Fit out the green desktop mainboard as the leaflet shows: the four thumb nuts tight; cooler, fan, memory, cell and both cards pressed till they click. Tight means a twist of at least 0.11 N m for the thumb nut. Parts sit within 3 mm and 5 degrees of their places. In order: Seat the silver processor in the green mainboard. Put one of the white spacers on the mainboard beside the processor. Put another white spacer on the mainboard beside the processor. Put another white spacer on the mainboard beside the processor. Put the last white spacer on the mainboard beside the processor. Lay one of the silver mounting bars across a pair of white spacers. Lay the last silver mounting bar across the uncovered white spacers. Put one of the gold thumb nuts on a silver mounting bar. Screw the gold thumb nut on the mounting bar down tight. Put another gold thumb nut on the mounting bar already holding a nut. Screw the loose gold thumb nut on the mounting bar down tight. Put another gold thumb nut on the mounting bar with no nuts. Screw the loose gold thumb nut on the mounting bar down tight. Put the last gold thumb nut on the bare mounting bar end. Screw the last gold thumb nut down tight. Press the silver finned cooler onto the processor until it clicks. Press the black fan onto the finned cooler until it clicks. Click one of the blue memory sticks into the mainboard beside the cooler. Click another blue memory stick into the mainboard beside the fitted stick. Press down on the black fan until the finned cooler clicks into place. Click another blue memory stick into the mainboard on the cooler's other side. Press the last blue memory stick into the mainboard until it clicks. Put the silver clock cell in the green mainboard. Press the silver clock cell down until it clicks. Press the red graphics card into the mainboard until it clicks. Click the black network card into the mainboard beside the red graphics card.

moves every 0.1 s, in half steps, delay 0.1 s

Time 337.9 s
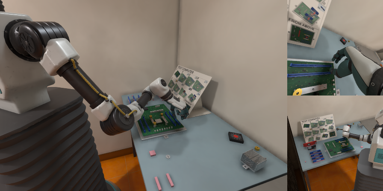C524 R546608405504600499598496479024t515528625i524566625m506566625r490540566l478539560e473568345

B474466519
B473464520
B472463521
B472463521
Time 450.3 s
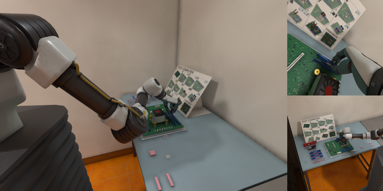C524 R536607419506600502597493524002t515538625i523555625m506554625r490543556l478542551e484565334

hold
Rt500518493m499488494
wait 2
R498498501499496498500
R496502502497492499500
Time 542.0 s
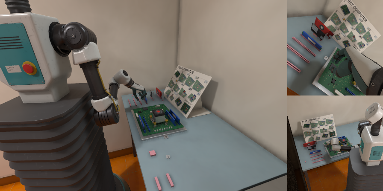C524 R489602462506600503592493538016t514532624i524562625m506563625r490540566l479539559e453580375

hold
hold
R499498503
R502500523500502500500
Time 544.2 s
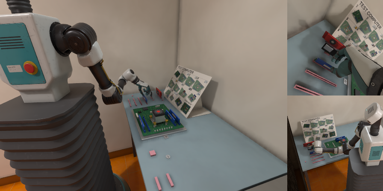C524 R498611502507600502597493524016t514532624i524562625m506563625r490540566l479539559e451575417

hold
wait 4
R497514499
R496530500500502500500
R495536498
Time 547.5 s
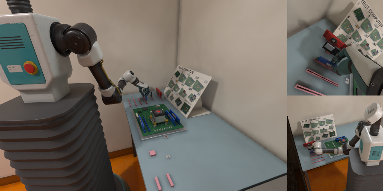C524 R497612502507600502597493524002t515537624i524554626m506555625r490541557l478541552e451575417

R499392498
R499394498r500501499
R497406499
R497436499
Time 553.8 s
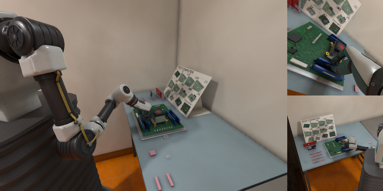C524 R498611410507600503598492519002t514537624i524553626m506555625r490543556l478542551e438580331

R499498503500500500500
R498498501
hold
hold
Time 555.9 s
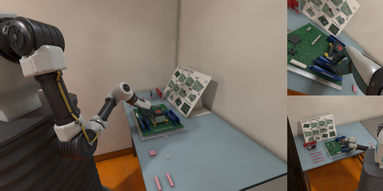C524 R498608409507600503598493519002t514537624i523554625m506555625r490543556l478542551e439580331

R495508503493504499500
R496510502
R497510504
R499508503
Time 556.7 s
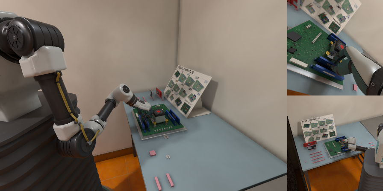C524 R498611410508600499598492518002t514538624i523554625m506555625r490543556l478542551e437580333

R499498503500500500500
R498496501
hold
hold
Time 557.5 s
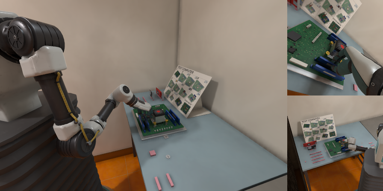C524 R498611410508600500598492518002t514538624i523554625m506555625r490543556l478542551e437580333

R496506500
R496510500
R496514500
R496516500499500503500
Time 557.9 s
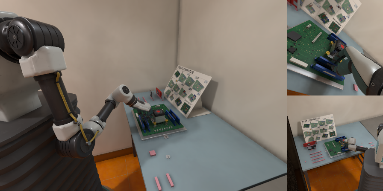C524 R498611410508600500598492518002t514538624i523554625m506555625r490543556l478542551e437580333

R497520499
R498524501
R496526500
R496524500
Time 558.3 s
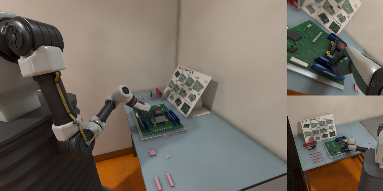C524 R498612410508600500598492518002t514538624i523554625m506555624r490543556l478542551e437580333

hold
R497518499
hold
hold
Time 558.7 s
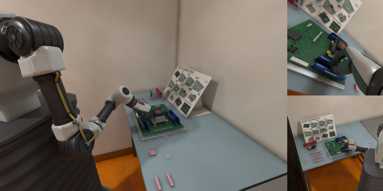C524 R498613410508600500598492518002t514538624i523554625m506555624r490543556l478542551e437580333

R498518501
R497518499
R496518500
R493518499498498501500
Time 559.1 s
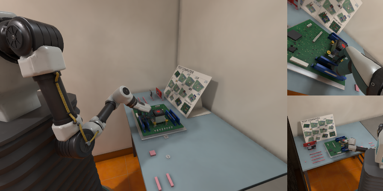C524 R498613410508600500598492518002t514537624i523553625m506555624r490543556l478542551e437580333

R493518499498492501500
R495516498499488503500
R497516499499490503500
R500516500
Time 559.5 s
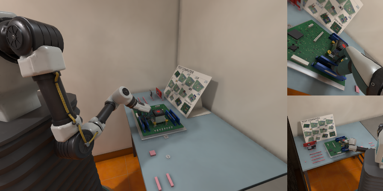C524 R497613410509600501597491522002t514538624i523554625m506554624r490543556l478542551e437580331

R501516502496506502500
R501516502497514504500
R500516500499518503500
R498516501498518501500
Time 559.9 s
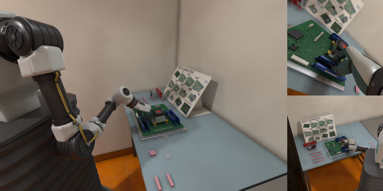C524 R498613410508600500598492520002t514537624i523553625m506554624r490543556l478542551e437580332

R496516500498514501500
R496516500498506501500
R495514498499494503500
R495514498499488503500
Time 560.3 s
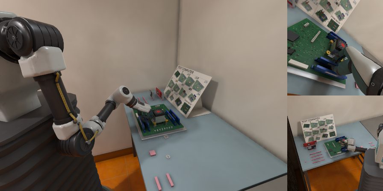C524 R498613410509600500599492512002t513537624i523553625m506555624r490543556l478542551e436581335

R496514500499490503500
hold
R496514500498498501500
hold
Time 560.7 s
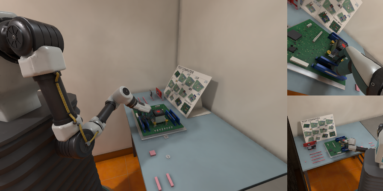C524 R498613410508600501598492518002t514537624i523553625m506555624r490543556l478542551e437580333

hold
Rt503521491i498489496m500491496
Rt505531485i497484493m499486493l501500501
R497516499t505534482i496482492m499484492
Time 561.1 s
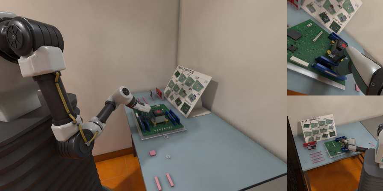C524 R498613410509600501598491518001t514538624i524553625m506554624r490543556l478542551e436580333

hold
R495516498t506535482
R493516499497498504500
R493514499497488504500
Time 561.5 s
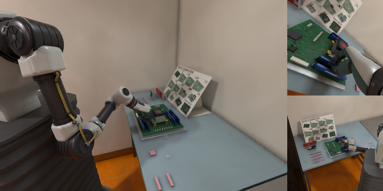C524 R498614410509600501598491518001t514538624i524553625m505554624r490543556l479542551e436580333

R493514499497480504500
R495514498498482501500i495481491l500500499
R499514498498494501500
R500514500499510503500
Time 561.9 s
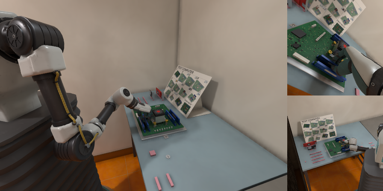C524 R497614410509600501596491528001t514538624i524554626m505553624r490543556l478542551e437580330

R503514501499522503500
R503514501499530503500
R500514500496530502500
R497512499496520502500
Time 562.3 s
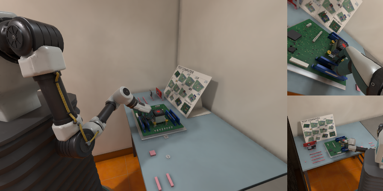C524 R498614410508600500599492514001t513538624i523552625m505554625r490543556l478542551e437580333

R493510499
R494510496498490501500
R494510496498480501500
R495510498498482501500
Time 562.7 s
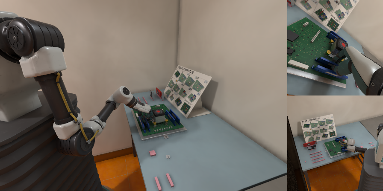C524 R498614410508600499599492513001t513538624i523553625m505555625r490543556l478542551e436581336

hold
hold
R496506497499500503500
R496502497
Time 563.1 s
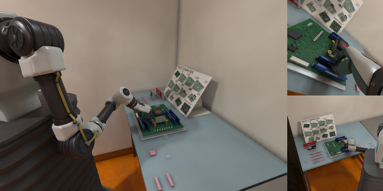C524 R498614410508600500598492518001t513538624i523553625m505555625r490543556l478542551e436580333

R497498499
R497496499t506533483i496480490m500483490
hold
R497496499
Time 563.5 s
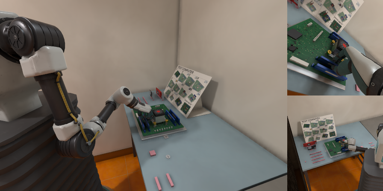C524 R498614410507600500598493518001t513538624i523553625m505554625r490543556l478542551e437580333

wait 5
R497494499t503518494i499490496m500491496
R497492499t500499500i500499500m500499500
R497490499t500498500i499502500m500502500
R497490499t500497500i500504500m500504500
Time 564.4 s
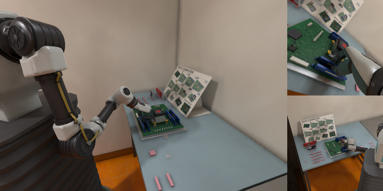C524 R498614410507600499598493518004t513536624i523554626m505555625r490543556l478542551e437580333

R497490499t500497499i500504499
R498488501i500503500
R498480501
R498466501t500498500
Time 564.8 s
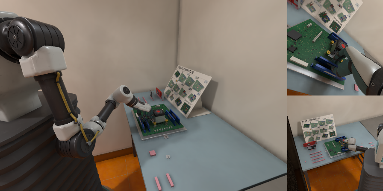C524 R498612410507600500598493518010t513534623i523559626m505559625r490543556l478542551e437580333

R498448501t501500501i500501500m501500500r500500503l500499503
R501434502m501501500r500499504
R499432503i501501500m501501500r500498507l501498506
R498444501l500499503
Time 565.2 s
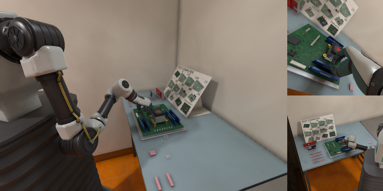C524 R498602410507600500598493518012t514533624i523560626m505559625r490542559l478540553e439580334

R498466501t501500500r500500503
Rr500500502l500500502
Rr500500502
hold
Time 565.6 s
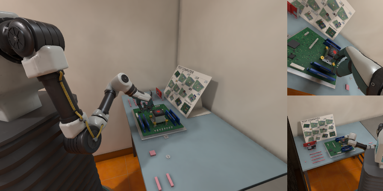C524 R498597410507600500598493518012t515533624i524560626m506560625r490541564l478539557e441580336

Rr500500502l501500502
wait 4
Rt500499500i500503500
Rt500489502i500514502m500494494
Rt500474502i497529502m499483476
Rt500462500i494537499m500485461
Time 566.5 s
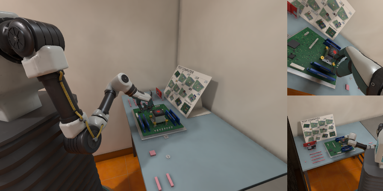C524 R498597410507600499598493518016t515530625i524565626m506558624r490541566l479539559e441580336

Rt500466497i494530496m500493461
Ri494516496m501499478
Ri497506498m501499491
Rm501500495
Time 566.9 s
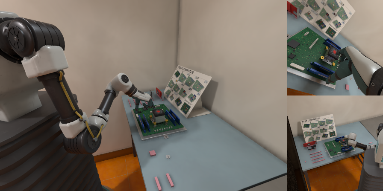C524 R498597410507600499598493518068t515491624i517604625m506543579r490541566l479539559e441580336

hold
R498488501t500511501i499488501m500501498
R498474501
R498470501t500513500i500488499
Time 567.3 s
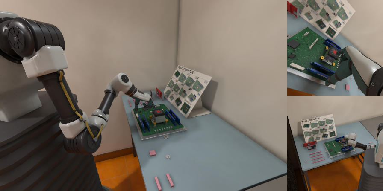C524 R498596409507600499598493518067t515491624i515602625m506543574r490541566l479539559e441580336

Rt500510495i500488488
Rt500512489i501486483
Rt501512484i501490486
Rt501510487i502491493
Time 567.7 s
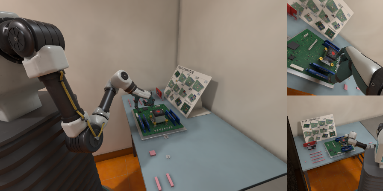C524 R498593409507600499598493518039t515508620i515581614m506543574r490541566l479539559e443580337

Rt501512492i501492498
Rt500503498i500498499r500500499
Rt500510497i501491497m500500497r500500497l500500498
Rt500501500i500498500m500500501r500499500l500499500
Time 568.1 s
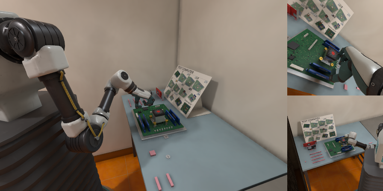C524 R498593409507600499598493518021t516521607i517571607m506543574r490541566l479539559e443580337

Rt501501500m500500501l500500501
Ri500501501 B500499499
Rt500506498i501493498m500500498r500501498l500501499 B500495490
Rt500501500i500501500m500501500r500501500l501500500 B501487474
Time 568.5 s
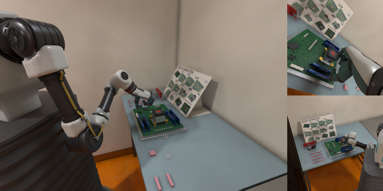C524 R498593409507600499598493518018t517523606i517569607m506543574r490540566l479539560e443580337

Rm500500501l500499500 B501478455
Rr500500501l500500501 B500471442
B500467435
B500467435
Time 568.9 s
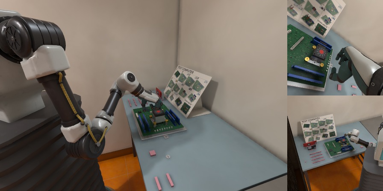C524 R510593395507600498599493507017t517525606i517569607m506543574r490541566l479539560e448580328

B500471442
R493494503 B500479457
B500488475
hold
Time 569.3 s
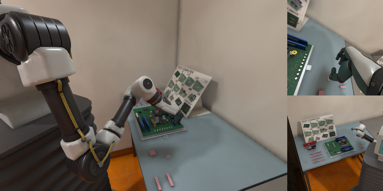C524 R527593368506600498599493491017t517525606i517570607m506543575r490541566l479539560e453580315

hold
hold
hold
hold
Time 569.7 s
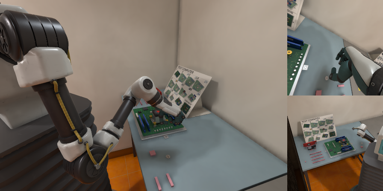C524 R527593367507600497599493490017t517525606i517570607m506543575r490541566l479539560e453580314

hold
hold
hold
hold
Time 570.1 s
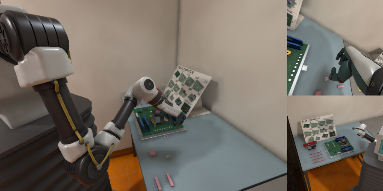C524 R528593366507600497599493490017t517525606i517570607m506543575r490541566l479539560e454580313

hold
hold
R493520490501500502500
R487544477502500504500
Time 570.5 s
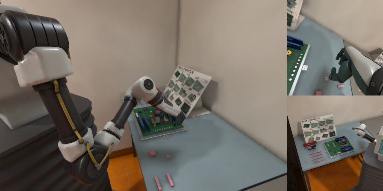C524 R527593366507600497599493490017t517525606i517570607m506543575r490541566l479539560e454580313

R479572461501500506500
R478584453503500505500
R475590452503500505500
R477584458503500505500
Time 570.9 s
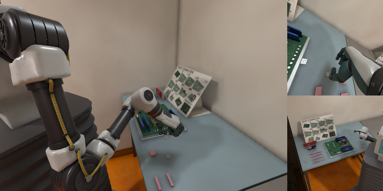C524 R524605360503600498599496490017t517525606i517570607m506543575r490541566l479539560e450578302

R485568474503500505500
R491550486
R496528497
hold
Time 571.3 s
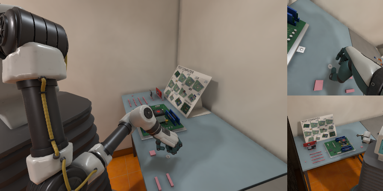C524 R521620354500600500599500490017t517525606i517570607m506543575r490541566l479539560e446575293

hold
hold
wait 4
R501514502
R500530500
